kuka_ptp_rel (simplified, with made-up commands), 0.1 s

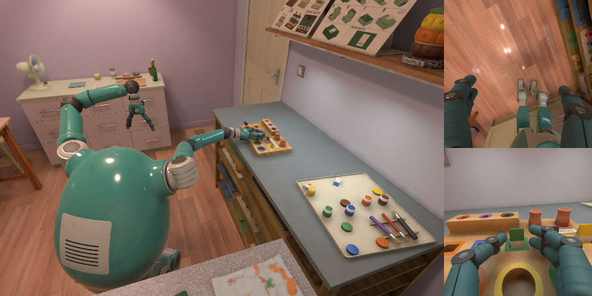R joints 106 -1 98 61 18 29 1, 730 -513 58, 39 -91 -11, -92 -40 1, 34, tips 0 -26 145, 12 25 146, -12 25 147. L joints 126 68 -71 102 -71 100 -26, 494 164 149, 0 0 -100, 0 -100 0, 126, tips 0 75 145, 12 -74 147, -12 -74 147. Torso joints 361. Base. Camera -542 -510 796, 81 16 -56, 20 -98 1

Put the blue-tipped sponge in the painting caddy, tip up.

R: PTP_REL {A1 1.77, A2 -0.16, A3 0.72, A4 1.21, A5 0.08, A6 -0.55, A7 -1.79}
R: GRIP(34.5)
